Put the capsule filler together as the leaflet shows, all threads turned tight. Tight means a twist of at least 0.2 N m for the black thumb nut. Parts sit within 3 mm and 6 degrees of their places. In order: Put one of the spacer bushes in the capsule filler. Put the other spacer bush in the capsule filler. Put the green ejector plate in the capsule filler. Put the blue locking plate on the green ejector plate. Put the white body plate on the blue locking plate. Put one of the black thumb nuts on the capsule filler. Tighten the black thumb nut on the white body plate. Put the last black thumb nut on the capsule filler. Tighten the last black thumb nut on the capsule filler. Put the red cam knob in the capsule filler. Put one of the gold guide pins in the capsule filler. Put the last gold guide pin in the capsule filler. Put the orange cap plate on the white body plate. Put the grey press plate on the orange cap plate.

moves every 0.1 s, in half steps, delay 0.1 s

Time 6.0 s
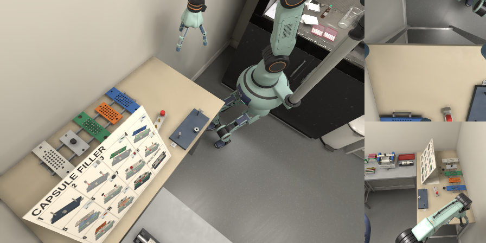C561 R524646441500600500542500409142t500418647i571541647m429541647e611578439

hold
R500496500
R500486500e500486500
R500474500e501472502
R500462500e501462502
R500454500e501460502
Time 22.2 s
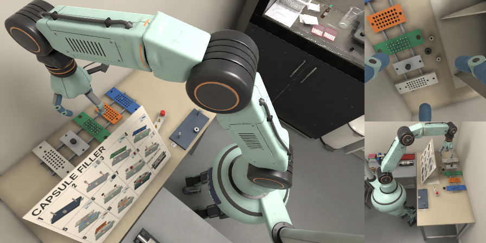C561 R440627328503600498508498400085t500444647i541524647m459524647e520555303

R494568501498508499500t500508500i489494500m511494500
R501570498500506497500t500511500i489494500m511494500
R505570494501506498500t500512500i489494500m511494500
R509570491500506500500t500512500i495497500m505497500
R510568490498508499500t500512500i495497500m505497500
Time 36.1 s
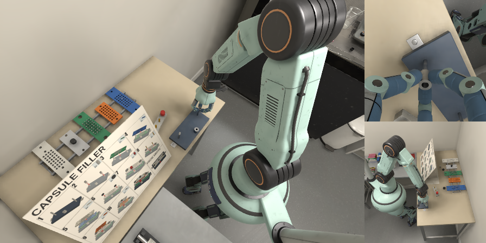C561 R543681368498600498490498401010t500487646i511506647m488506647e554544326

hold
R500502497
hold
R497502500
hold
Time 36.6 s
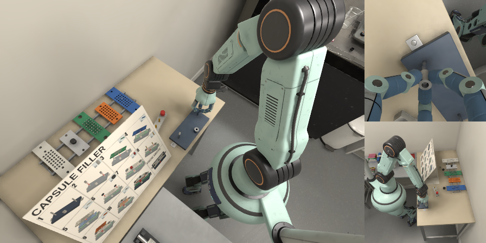C561 R543681368498600499489498401010t500487646i511506646m488506647e554544326

R499504502
R502508501
R503510500
R501510498
R500510500
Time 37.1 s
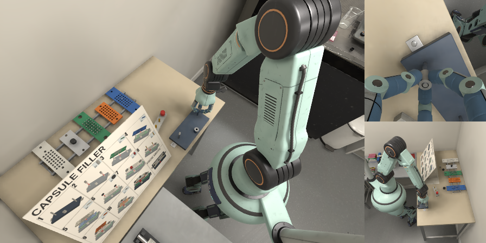C561 R543683368498600498490498401010t500487646i511507646m488506647e554545328

R500510500
R500510500
R500510500
R500510500i489495494m513494493
R500510500
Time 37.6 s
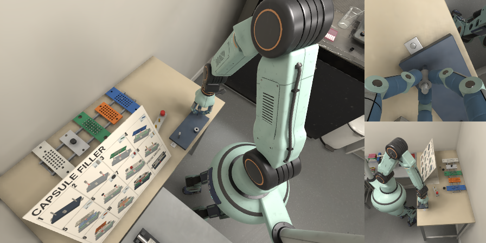C561 R543686368498600498489498401010t500487646i511507647m488506647e553546330

R500510500
R500508500
R500510500
R500510500
R500510500
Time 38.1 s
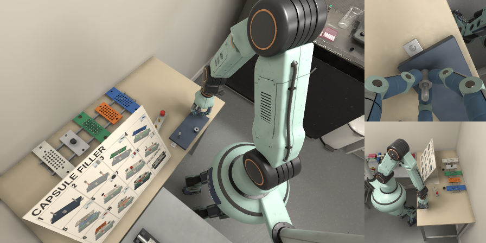C561 R543688368498600498489498401010t500487646i511506647m488507647e552548332

R500510500
R500510500
R500510500
R500508500
hold
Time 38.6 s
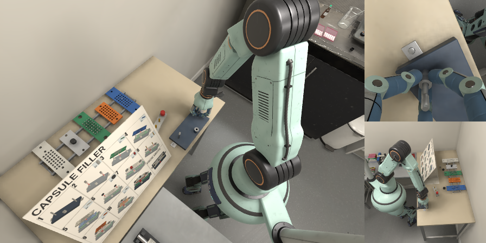C561 R543691368498600498489498401010t500487646i511506646m488507647e551550334

R500500500
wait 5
R500500500t500504499i494498498m507497497
R500498500t500499500i499500500m501500500
Rt500498500i502501500m498501500
R501494498t500496499i503502499m497502499
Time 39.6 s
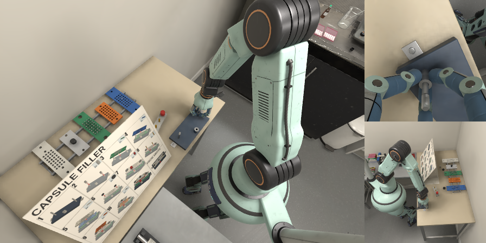C561 R543691368498600498490498401012t500486647i512507647m487507647e551549334

R500474500t500492499i508505499m493504499
R497450500t500493500m493504500
R492434501t500495501
R480430503500502500500m498501501
R449448509498504499500
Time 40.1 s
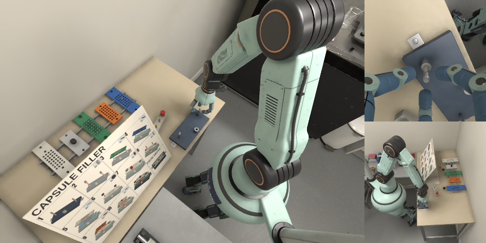C561 R542679368498600499489499401029t500478646i520512646m480512647e554544326

R415472515500504497500
R397494516500506497500m500500499
R392504515498506499500
R392506513497506500500
R391506510500508500500
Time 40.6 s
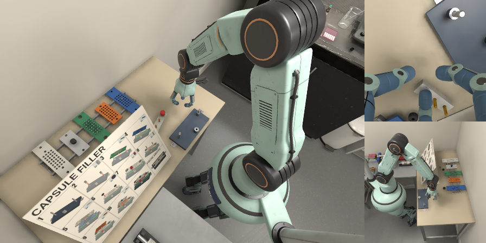C561 R517674372501600498484498401030t500477647i520512646m480512646e546546323

R391508500500508500500
R391508490498508499500
R393508481498508499500
R394508472500508500500
R399508461500508500500
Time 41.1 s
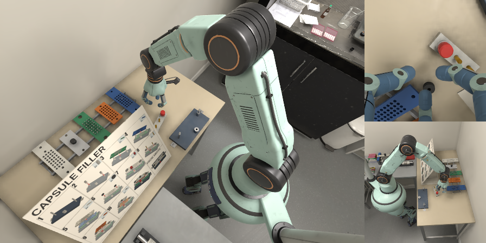C561 R488676370503600497477498403030t500477647i520512646m480512646e532554325

R404508455498508499500
R407508447498508499500
R410508440498508499500
R414508432500508500500
R420508427500508500500
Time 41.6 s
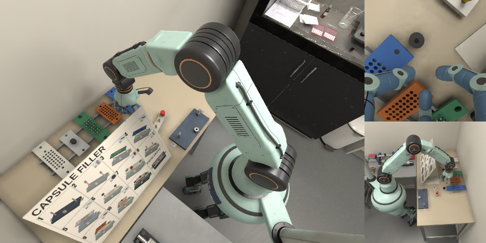C561 R460678354505600497469498405030t500477647i520512646m480512646e516564319

R427506420498508499500
R435508413498508499500
R443508409498508499500
R448508405498508499500
R455506403498506499500
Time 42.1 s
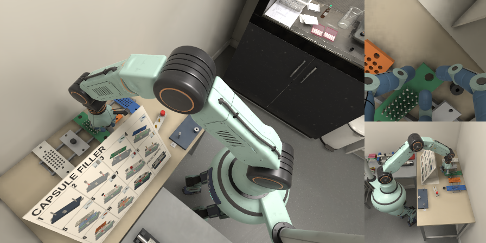C561 R444680333506600496462499407030t500477647i520512646m480512646e508569311

R460508399498506499500
R463514401
R466522408499504502500
R474532431
R483534458
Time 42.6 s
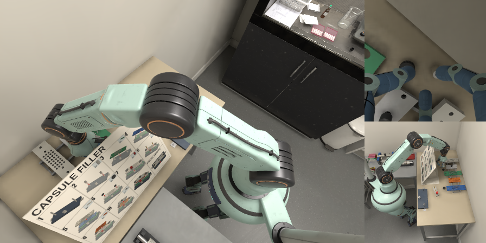C561 R434684307507600495458499409030t500477647i520512646m480512646e502575298

R493524482498500499500
R498508496
hold
hold
R499510502
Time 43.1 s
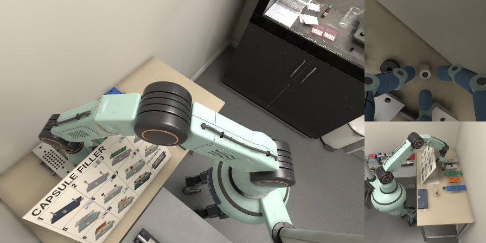C561 R432688303507600495458498409030t500477647i520512646m480512646e499578296

R497522500
R498528499
R501526498
R503518500
hold
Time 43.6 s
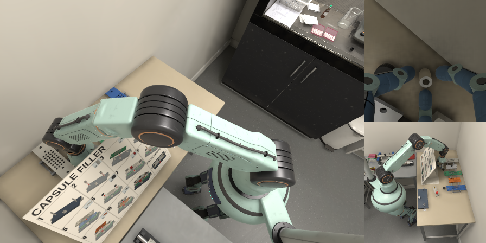C561 R432694303507600495458498409030t500477647i520512646m480512646e497581296

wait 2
Rt500505500i497498500m503498500
hold
Rt500505500i497498500m503498500
Rt500505500i496498500m504498500
Rt500505500
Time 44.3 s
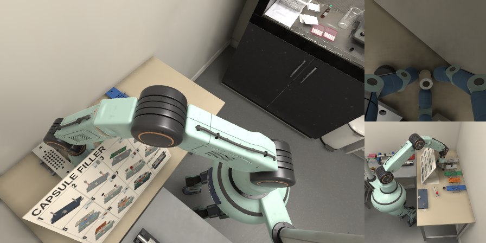C561 R432695303507600495458498409023t500482647i518510646m482510646e497582296

Rt500505500i496498500m504498500
Rt500505500i496498500m504498500
Rt500505500i496498500m504498500
Rt500501500i500499500m501499500
Rt500503498i496497498m504497498
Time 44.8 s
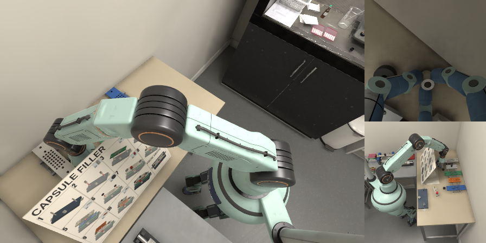C561 R432694303507600495458498409012t500489647i514508647m487508647e497582296

Rt500506496i492495495m508495495
Rt500509495i489493494m511494494
R500496500i489494494
R500492500
R500480503
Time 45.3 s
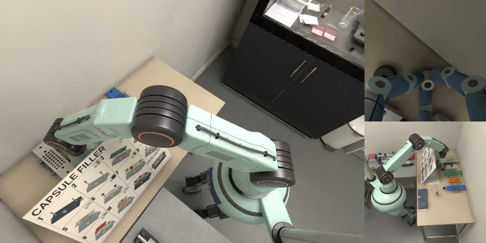C561 R432694303507600495458498409010t500490646i513507646m488507646e497582296

R503462510500502500500
R512456534500506500500
R525462568500512500500
R532476592500516500500
R536484603500516500500
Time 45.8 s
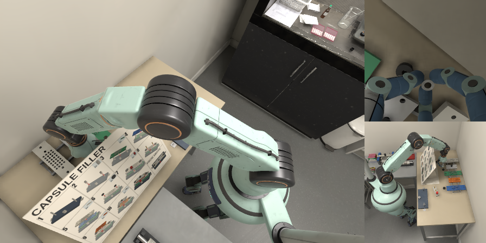C561 R435686310507600494453498412010t500490646i513507646m488507646e501575300

R538490604500518500500
R537490606500518500500
R541490604501520498500
R547490601501520498500
R558488594501520498500
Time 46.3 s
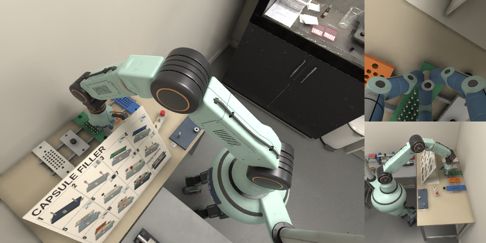C561 R445682339505600493439498421010t500490646i513507646m488507646e507572314

R569486582500522500500
R583484563502522501500
R598486539501520498500
R607484513501520498500
R607486489501522498500
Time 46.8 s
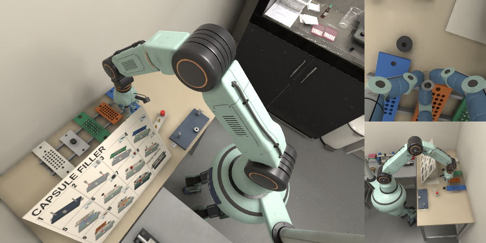C561 R466679358504600492424498435010t500490646i513507646m488507646e519564322

R605486468501520498500
R602488455500518497500
R599488449498518499500
R599490446498518499500
R596490446501516498500
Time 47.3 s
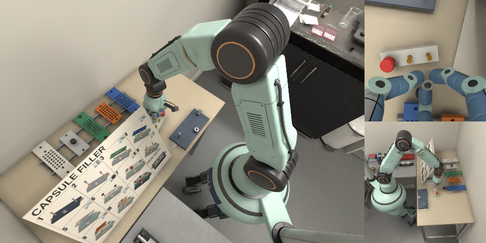C561 R494675350502600492413498450010t500490646i513507646m488507646e535548316

R593490447500514497500
R584494453498510499500
R565504466
R538508478
hold
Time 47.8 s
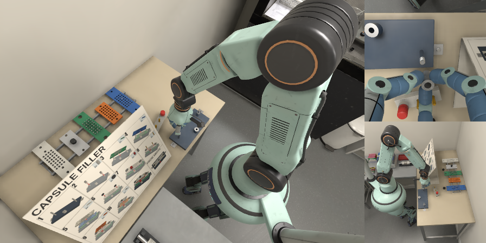C561 R517674337501600492409497460010t500490646i513507646m488507646e548539306

R501500498
R500500500
hold
R502502501
R502504504500500503500
R502504504501500506500
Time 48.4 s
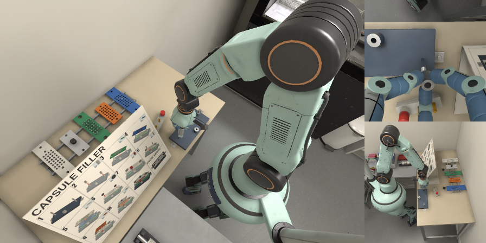C561 R519675336501600491409498459010t500490646i512507646m488507646e549539306

R502506504501500506500
R503506502
R502508501499502502500
R500510500
R500510500500500500500
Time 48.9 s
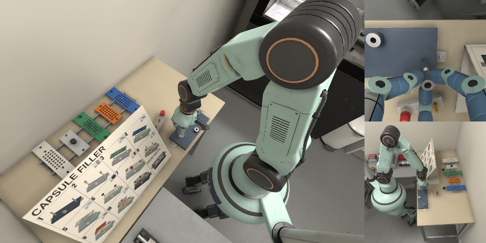C561 R520677336498600491409494460010t500490646i512507646m488507646e548540308

R500510500
R500510500
R500510500
R500510500
R500508500
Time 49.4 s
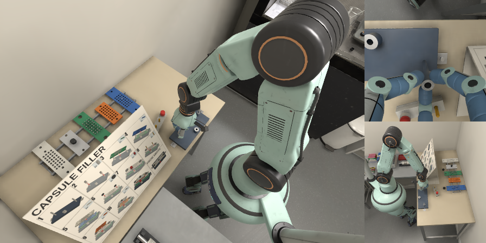C561 R520679336498600491409494460010t500490646i513507646m488507646e546541309

R499506502
Rt500507497i489495495m511494494
R502502501
hold
R501502498
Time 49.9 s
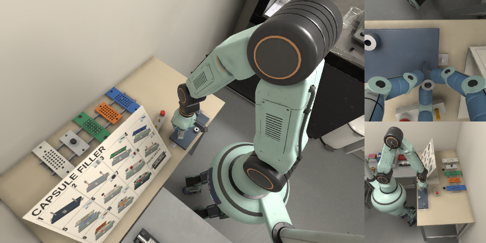C561 R520681336498600491409494460010t500490646i513508646m488507646e545542311

hold
R500502497
R498502499
R498502503
R498504503
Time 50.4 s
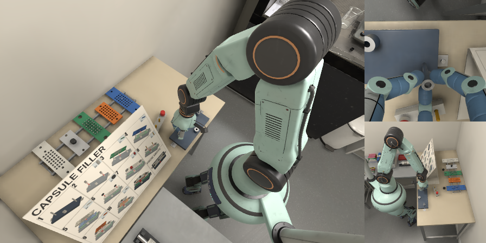C561 R520681336498600491409494460010t500490646i512508646m488507646e545542311

R500506500
R503510500
R503510500
R500510500
R500510500
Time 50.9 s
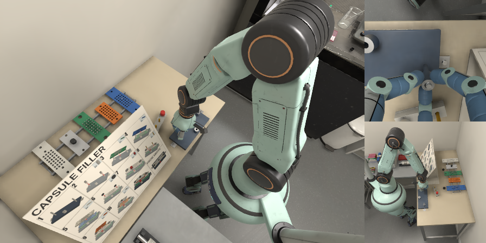C561 R520683336498600491409494460010t500490646i512508646m488507646e544543312

R500510500
R500510500
R500510500
R501510498
R501510498
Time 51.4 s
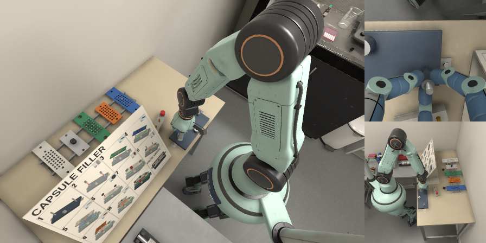C561 R520686336498600491409494460010t500490646i512508646m488507646e541544314

R500510500i489494494m511496494
R500510500
R500510500
R500510500
R500510500
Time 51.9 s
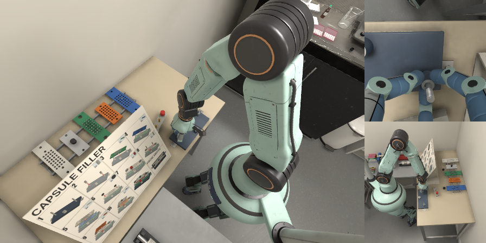C561 R520689336498600491409494460010t500490646i512508646m488508646e539546316

R502510501
R502510501
R501508498
hold
R500500500
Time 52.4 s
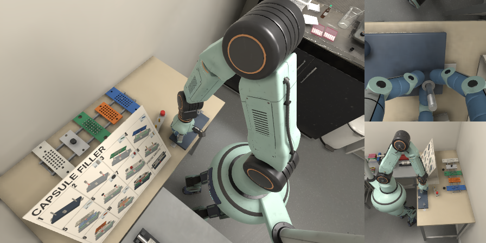C561 R520691336498600491409494460010t500490646i512508646m488508646e538547318

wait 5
R500500500t500503498i494496497m506497497
R500498500t500501500i499500500m501500500
Rt500498500i502501500m498501500
R500492500t500496500i503502500m497502500
R500472500t500488500i508504500m492504500
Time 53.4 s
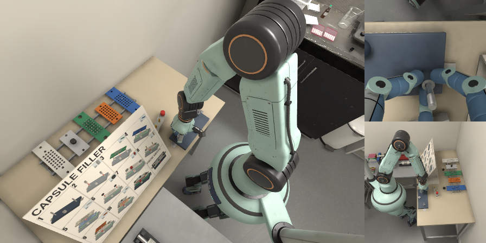C561 R520691336498600491409494460013t500489647i514509647m487509646e538547317

R499452502t500477500i518510500m482510500
R494444508t500469500i526515500m473515500
R483448520500498500500t500472500i524513500m476513500
R461466543500494500500t500482500
R442486569502490501500
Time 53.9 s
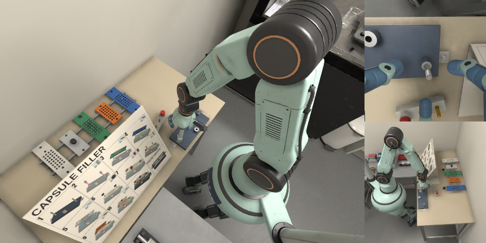C561 R518679338498600491409494459071t500457647i537522647m462522647e546541310

R430500583502488501500
R428502586502486501500
R428502586503486500500
R427504583504486501500
R422504579503486502500
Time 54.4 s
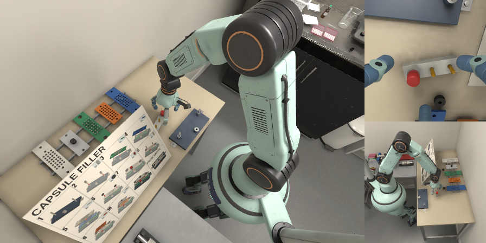C561 R501678360499600492414495449087t500449647i545526647m456526646e537549321

R417504573503486502500
R406504558504484501500
R397506539504484501500
R392506508503484502500
R391504483503484502500
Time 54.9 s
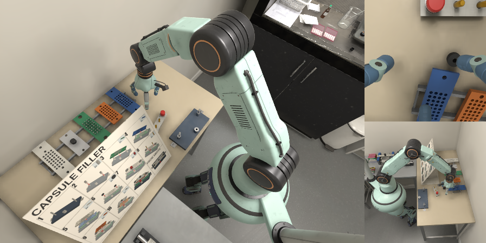C561 R474679377500600495423497436087t500449647i545526647m456526646e522566331

R400502457504486501500
R407502437504486501500
R417502424503484502500
R423504419503486502500
R425504416503486502500
